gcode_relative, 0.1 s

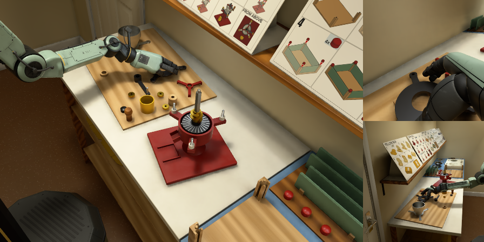R 733 -186 36, 67 -1 -74, 9 -99 9, 115, tips 20 -13 148, 31 126 149, 9 125 150, -14 48 80. Base. Camera -205 -892 885, 59 37 -71, 56 -83 3

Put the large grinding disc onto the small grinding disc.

G4 P0
